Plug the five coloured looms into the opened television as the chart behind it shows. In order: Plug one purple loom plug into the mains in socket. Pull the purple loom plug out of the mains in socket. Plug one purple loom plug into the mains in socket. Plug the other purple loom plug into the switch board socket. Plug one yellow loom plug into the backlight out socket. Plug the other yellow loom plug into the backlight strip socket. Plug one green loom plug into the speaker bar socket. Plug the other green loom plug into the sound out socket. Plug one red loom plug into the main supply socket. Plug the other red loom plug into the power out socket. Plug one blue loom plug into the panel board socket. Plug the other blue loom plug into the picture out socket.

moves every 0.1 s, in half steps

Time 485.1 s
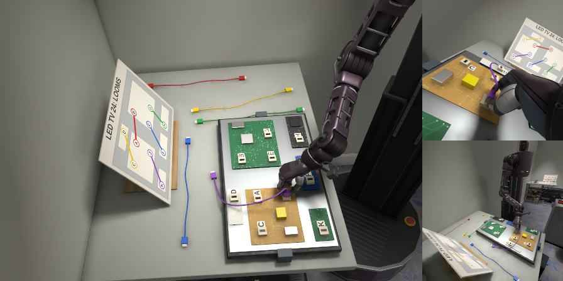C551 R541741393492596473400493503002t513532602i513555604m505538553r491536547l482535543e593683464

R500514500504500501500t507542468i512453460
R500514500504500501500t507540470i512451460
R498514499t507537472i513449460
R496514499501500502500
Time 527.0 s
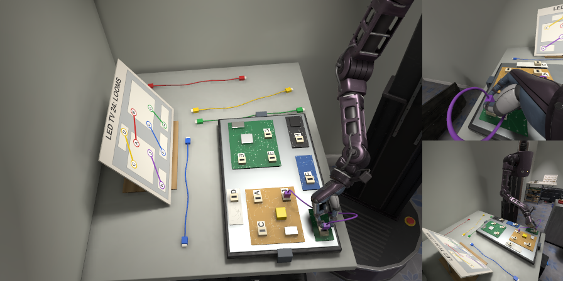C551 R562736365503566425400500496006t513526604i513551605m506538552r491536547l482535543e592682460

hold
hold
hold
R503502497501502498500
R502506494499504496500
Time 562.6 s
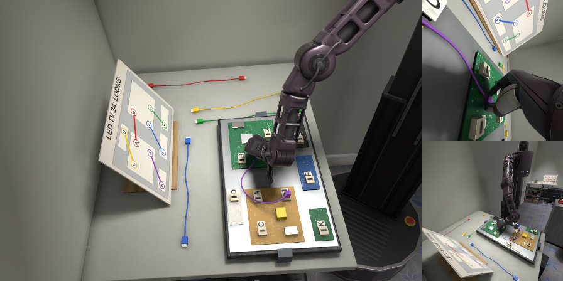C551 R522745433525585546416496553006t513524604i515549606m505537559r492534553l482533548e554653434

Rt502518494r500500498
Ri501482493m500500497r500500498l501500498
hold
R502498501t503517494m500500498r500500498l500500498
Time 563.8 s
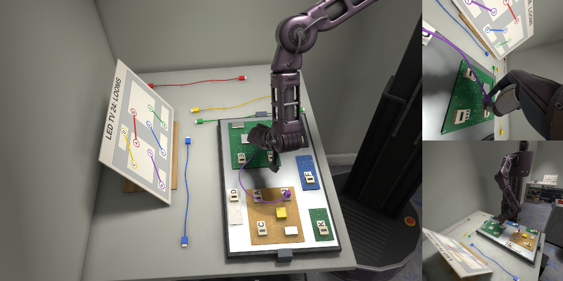C551 R524728429522590538414499551006t516525604i513549606m505538553r492535548l482534544e541634440

R529450444465494506500
R529454440461492505500
R529458440461490505500
R529464440461490505500
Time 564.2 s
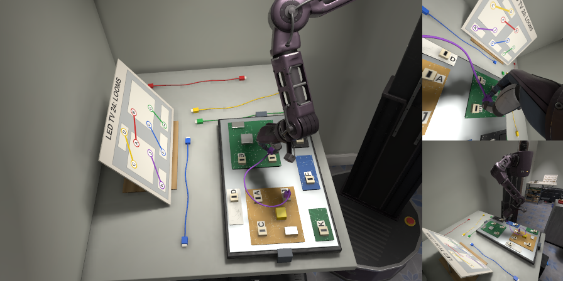C551 R530719416517598514411509545007t516525604i513549606m505538553r491536547l482535543e537625446

R529472440461488505500
R531478440463486505500t499518494l500501499
R532484441465484506500e498492501
R534490441465482506500
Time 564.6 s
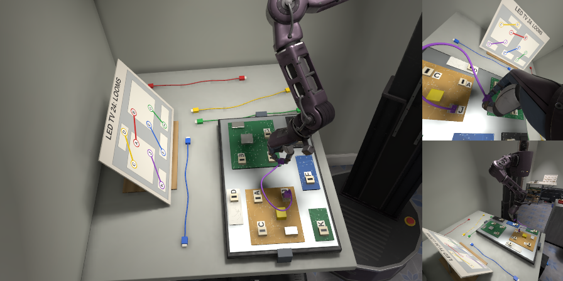C551 R535714403513599489407515533006t515525604i513549606m505538553r491536547l482535543e536623448

R538498443466478509500
R541504446468478509500e508536509
R545508447467476511500e512546508
R547512449467478511500e517554507
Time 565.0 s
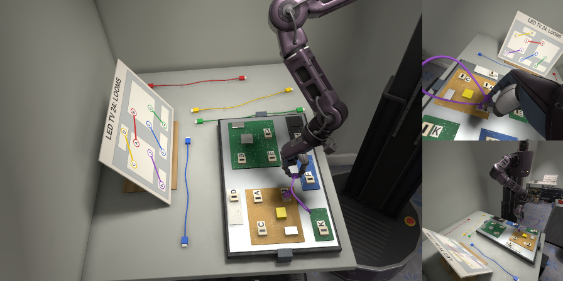C551 R543714390510594468402515514006t514525604i513550606m505538553r491536547l481536542e537629448

R549518448467478513500e521562506
R549524448467480513500e527570508
R549526448465482512500e535576508
R547530447463486512500e543580509
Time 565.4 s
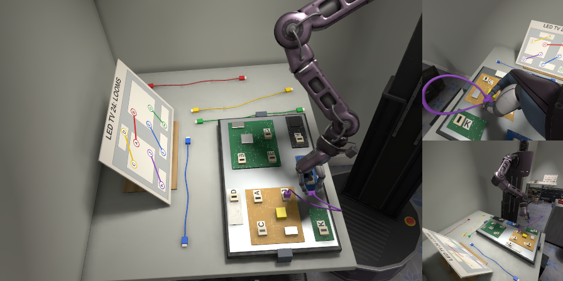C551 R553718379509585448400508497006t514525604i513550606m505538553r491536547l481536542e543642449

R542534450462492509500t499517494i503482492e552584509
R537538455462498507500e558582509
R528542463465504506500e567582512
R519546470470506503500e579584522
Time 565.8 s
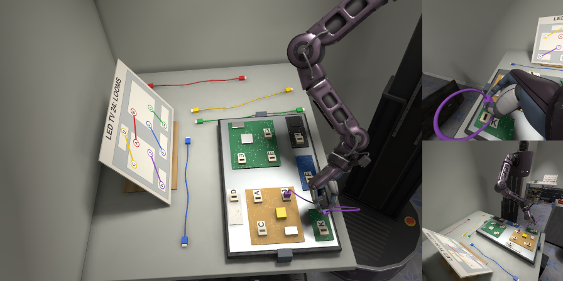C551 R560725368506569428400502493007t511524604i513549605m505538553r491536547l481536542e554659450

R510548482479506502500t503517495i503483493e582578527
R504548493489506503500e573562522
R502538501e553540512
R501528502t503518494i504481492e534522506
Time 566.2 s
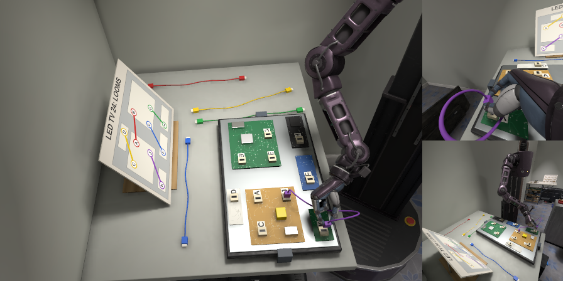C551 R562734365503561421400500496007t512524604i513549605m505538553r491536547l481536542e569672454

Re516508503
hold
hold
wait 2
R501504498499504496500
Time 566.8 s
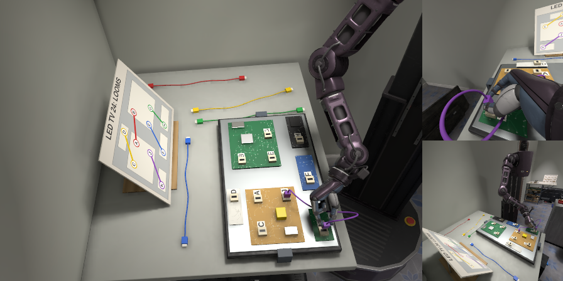C551 R561735366503561421400500496007t512524604i513549605m505538553r491536547l481536542e571673455

R501508496500508494500i503482493
R502512494500510492500e516510494
R501514496500510494500e522512496
R502514499504506495500e518510497
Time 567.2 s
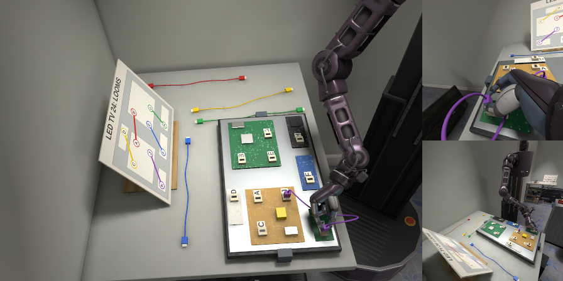C551 R561738365501561421400505502006t511525604i517549606m505538553r491536547l481536542e574674453

R502512501511502499500e511506497
R502506499521502500500e507504496
R502504501531502501500e511504493
R502504501537502501500
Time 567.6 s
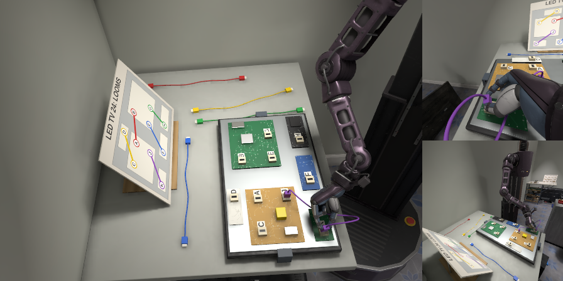C551 R561739365500571429400505505006t511525604i518548606m505538553r491536547l481536542e576675452

R502504501542502500500
R501502496542502500500
R501502496542500500500
R501502496542500500500
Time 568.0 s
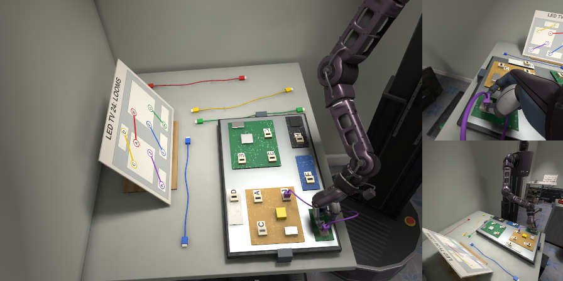C551 R561739366499587451400503507006t509525604i518548606m505538553r491536547l481536542e576674446

R501502496537502501500
R503504497529502500500
R503502497519500499500
R502502501511500499500
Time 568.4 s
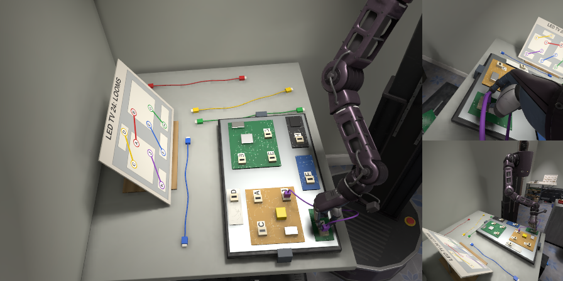C551 R561739365499595470400501508006t510525604i518548606m505538553r491536547l481536542e577673439

hold
R502504501502500501500
hold
hold
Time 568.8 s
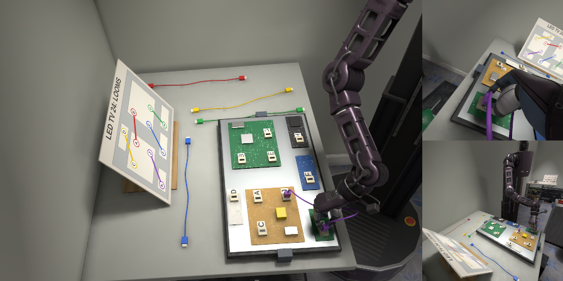C551 R561740365499596472400501508006t510525604i518548606m505538553r491536547l481536542e577673438

hold
hold
hold
hold
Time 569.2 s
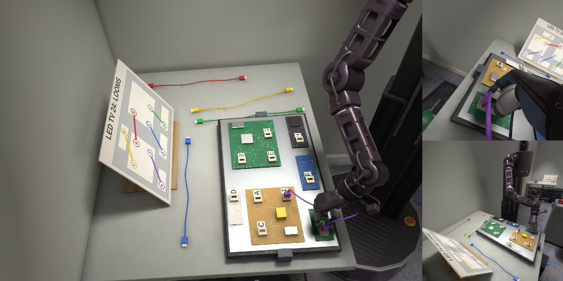C551 R561740365499596472400501508006t510525604i518548606m505538553r491536547l481536542e577673438

hold
hold
hold
hold
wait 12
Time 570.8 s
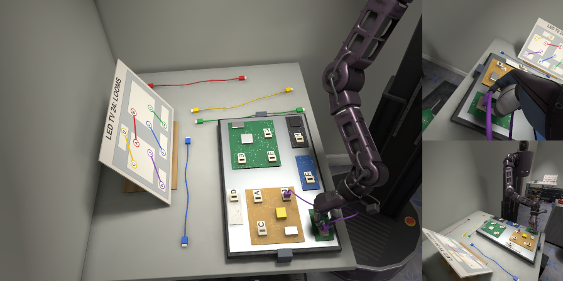C551 R561740365499596472400501508006t510525604i518548606m505538553r491536547l481536542e577673438

hold
hold
hold
R502504501503510497500t504520494i499480491
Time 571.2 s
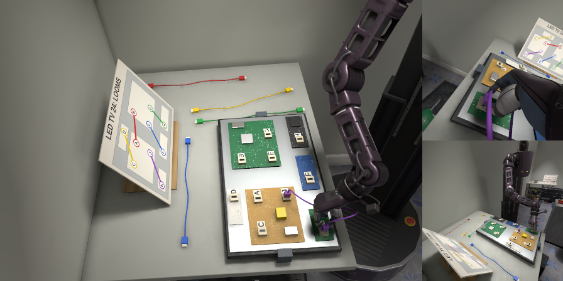C551 R561740365499596472400501508006t510525604i518548606m505538553r491536547l481536542e577673438

R500506500504518493500t505521493i500479490
R501508498504518493500
R502510501502512494500t505522493i502478490
R502510501501508496500
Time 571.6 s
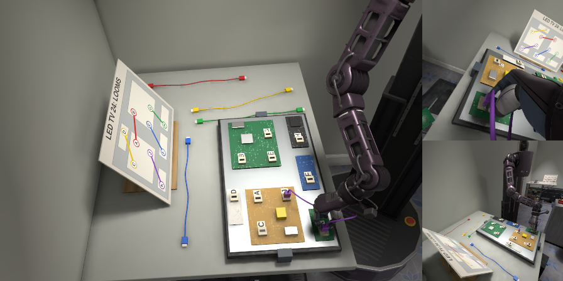C551 R561740365500596473402505519007t510524604i513548605m505538553r491536547l481536542e579672436

hold
hold
hold
R502510499505492504500
